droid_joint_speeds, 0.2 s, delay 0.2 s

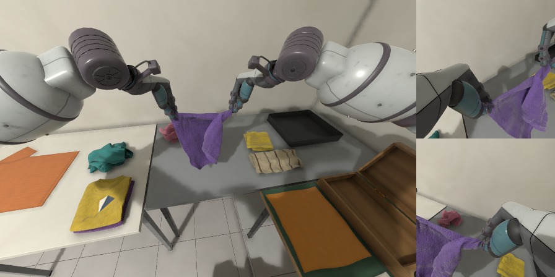R joints 101 65 -60 127 64 -74 66, 668 -202 1146, 9 26 -96, 100 -1 9, 0, tips 22 49 153, 33 65 155, 7 65 154. L joints 105 47 -65 124 62 -76 67, 669 38 1147, 3 -27 -96, -97 21 -9, 0, tips 20 -46 154, 30 -62 155, 6 -62 154. Torso joints 452. Base. Head -10 42. Camera 212 -15 1415, 73 -13 -67, -17 -98 0

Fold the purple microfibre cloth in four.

[0.00, 0.00, 0.00, 0.00, 0.00, 0.00, 0.00, 1.00, 0.000, 0.000, 0.000, 0.000, 0.000, 0.000, 0.000, 0.000, 0.000, 0.00, 0.00, 0.00, 0.00, 0.00, 0.00, 0.00, 1.00, 0.000, 0.000, 0.000, 0.000, 0.000, 0.000, 0.000, 0.000, 0.000, 0.000, 0.000, 0.000, 0.00, 0.00, 0.00]
